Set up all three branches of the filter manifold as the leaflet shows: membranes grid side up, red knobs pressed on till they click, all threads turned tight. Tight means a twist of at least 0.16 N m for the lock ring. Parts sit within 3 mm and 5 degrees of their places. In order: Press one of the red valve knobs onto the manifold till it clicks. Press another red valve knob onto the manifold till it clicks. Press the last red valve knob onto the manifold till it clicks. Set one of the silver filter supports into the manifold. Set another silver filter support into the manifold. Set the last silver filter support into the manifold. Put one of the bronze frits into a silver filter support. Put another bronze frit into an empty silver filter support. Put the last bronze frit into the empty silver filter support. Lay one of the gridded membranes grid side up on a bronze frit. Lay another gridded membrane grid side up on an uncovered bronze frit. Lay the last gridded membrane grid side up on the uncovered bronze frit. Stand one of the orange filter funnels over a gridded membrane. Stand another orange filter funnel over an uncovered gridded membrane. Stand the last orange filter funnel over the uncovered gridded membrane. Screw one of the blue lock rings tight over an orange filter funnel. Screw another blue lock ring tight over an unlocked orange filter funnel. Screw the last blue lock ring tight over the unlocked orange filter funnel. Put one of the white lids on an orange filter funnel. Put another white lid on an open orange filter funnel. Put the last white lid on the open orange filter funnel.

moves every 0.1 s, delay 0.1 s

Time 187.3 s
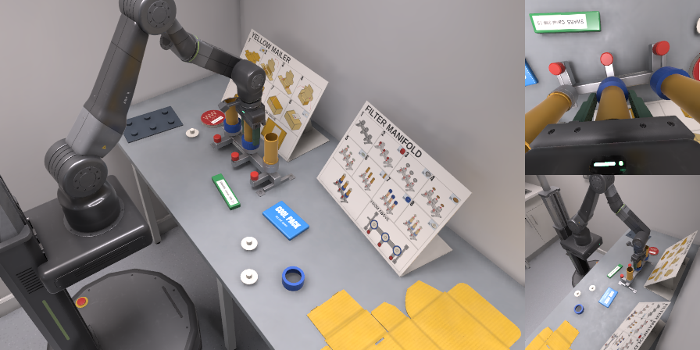C546 R492746534500600500455500590058e435621503

R499499500500550500500
R499499500500555500500
R499499499500556500500
R499499500500556500500
R499499500500555500500
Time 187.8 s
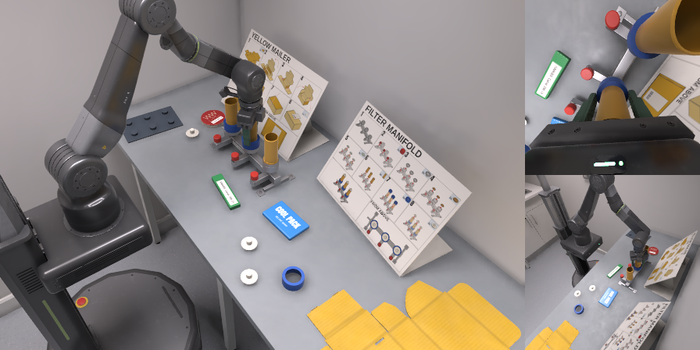C546 R492747533500600500542500591058e435621503

R499499500500555500500
R499499500500555500500
R499499500500555500500
R499499500500556500500
R499499500500556500500
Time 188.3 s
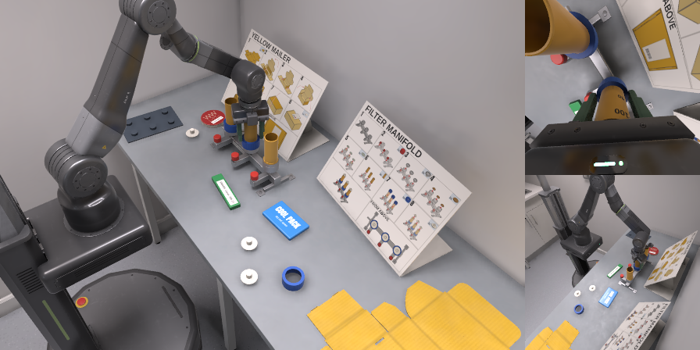C546 R492747533500600500600500498058e435621503

R499499500500555500500
R499499500501555500500
R499499500501556500500
R499499500500556500500
R499499500500555500500
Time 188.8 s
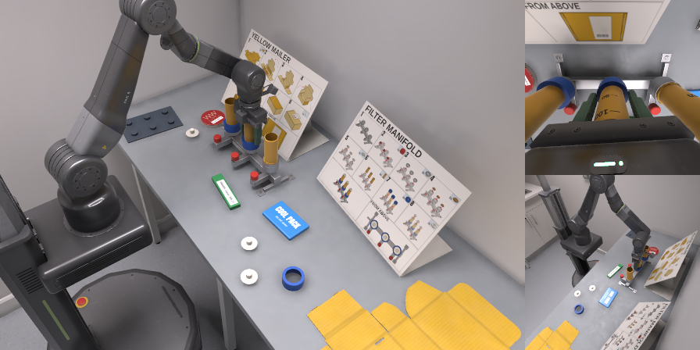C546 R492747533500600500557500418058e435621503

R499499500500555500500
R499499500501555500500
R499499500501556500500
R499499500500556500500
R499499500500555500500
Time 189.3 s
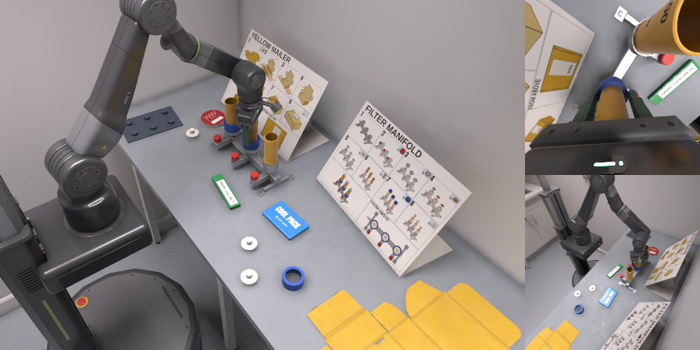C546 R492747534500600500449500414058e435621503

R499499500500555500500
R499499500500556500500
R499499500501556500500
R499499500501555500500
R499499500500555500500
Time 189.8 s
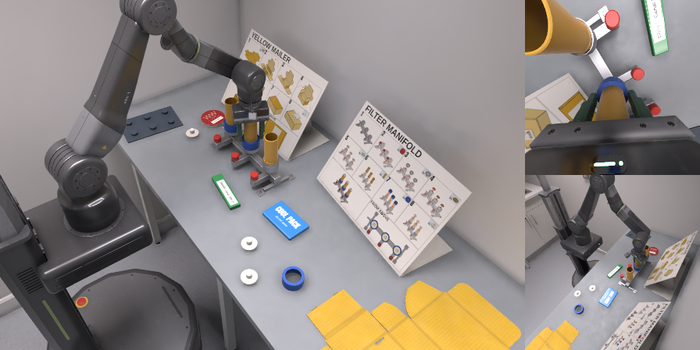C546 R492747534500600500400500501058e435621503

R499499500500555500500
R499499500500543500500
R499499500500521500500
hold
hold
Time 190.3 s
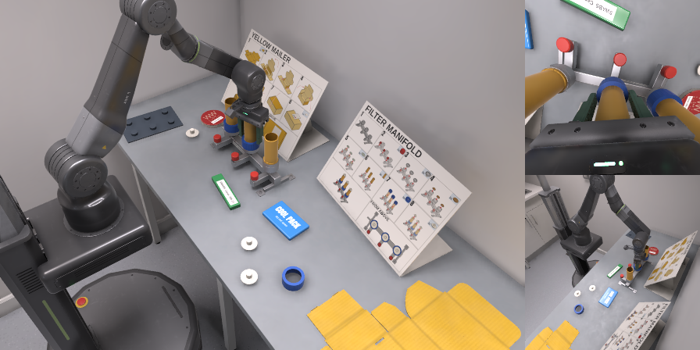C546 R492747534500600500419500558058e435621503

R499499500500500500512
hold
hold
hold
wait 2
R500500499500496500500
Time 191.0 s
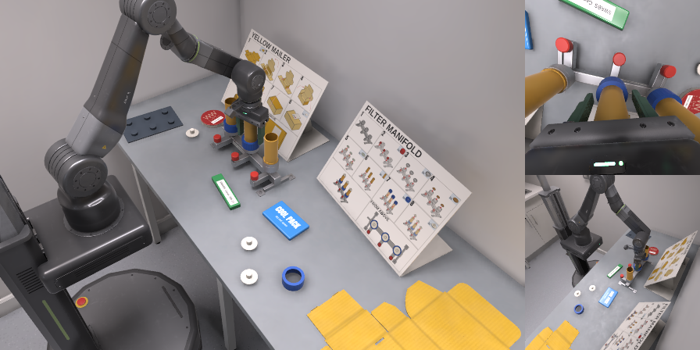C546 R492747534500600500419500558070e435621503

R500500499500479500500
R499499499500460500500
R499499499500452500500
R499499499500451500500
R499499499500451500500
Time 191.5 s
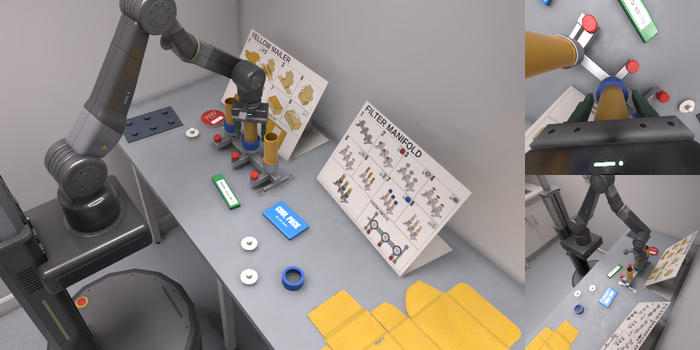C546 R492747534500600500400500503070e435621503

R499499499500450500500
R500499500500450500500
R500499500500451500500
R499499499500451500500
R499499499500450500500
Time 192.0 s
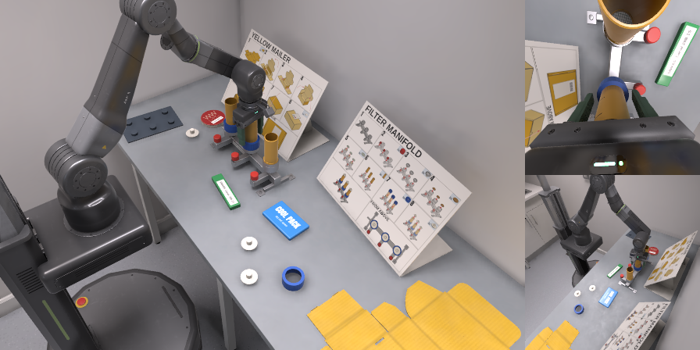C546 R492747534500600500438500421070e435621503

R499499499500450500500
R500499500500451500500
R500499500500451500500
R499499499500450500500
R499499499500450500500
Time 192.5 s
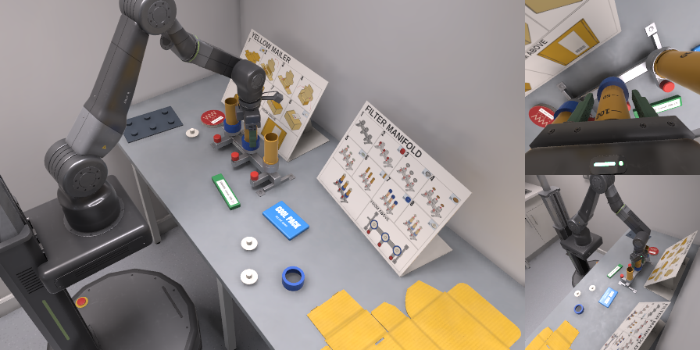C546 R492747534500600500536500407070e435621503

R499499499500451500500
R499500499500451500500
R500499499499454501500
R500498500493471504500
R500498501486490506500
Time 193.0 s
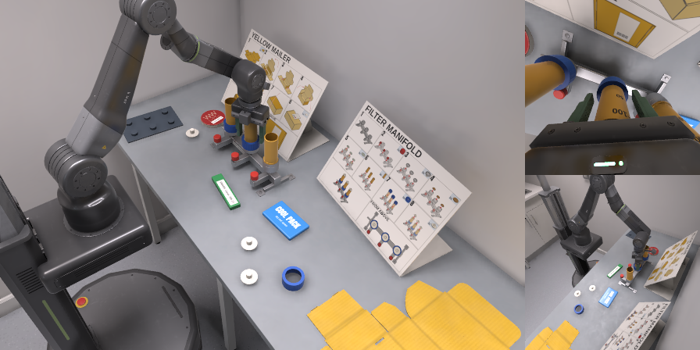C546 R492746534498600495592500462070e436622504

R500499502483499507500
R500499502483500507500
R500500501483500507500
R500501500483501506500
R500502500483500507500
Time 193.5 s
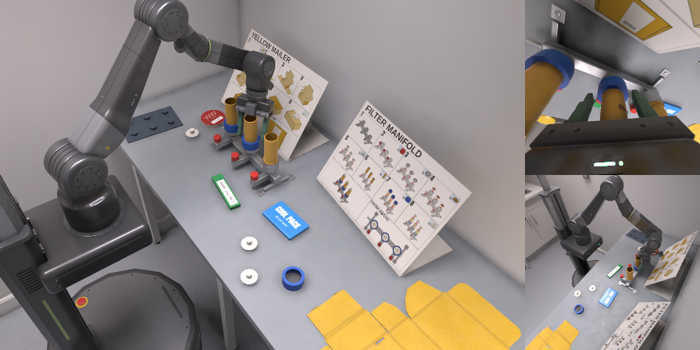C546 R493746535486592464593500462070e441634516

R499503499484500507500
R498506497486500506500
R498508495489500504500
R497507494494500502500
R498505495498500501500
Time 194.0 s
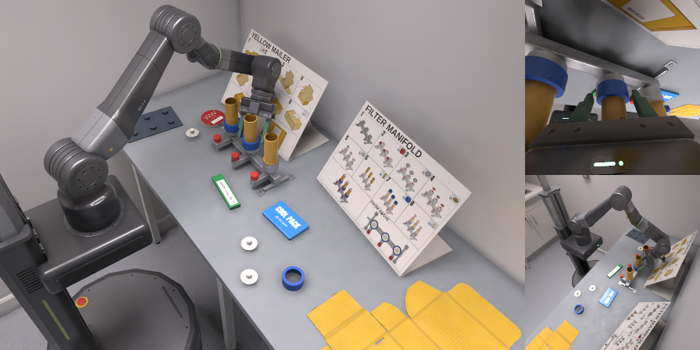C546 R492749534478580445593500463070e445645523

hold
R499501499
hold
hold
R500499499500500500484
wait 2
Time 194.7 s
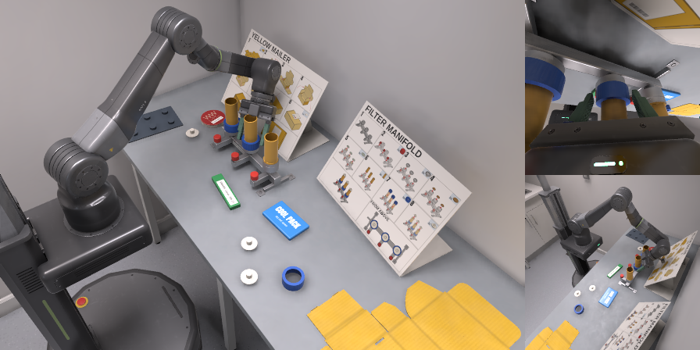C546 R492751533477580444593500463070e446647524

hold
hold
hold
R499499499500501500500
R499499499500508500493
R499499499500515500500
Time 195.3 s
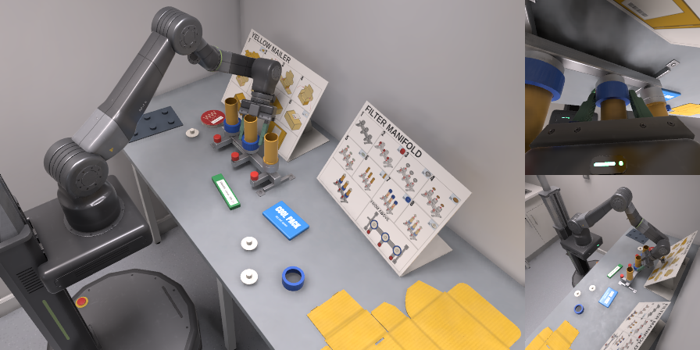C546 R492751533474580445591500458059e447647524

R499499500500518500504
R499499500500519500500
R499499500500519500500
R499499500500519500500
R499499500500519499500
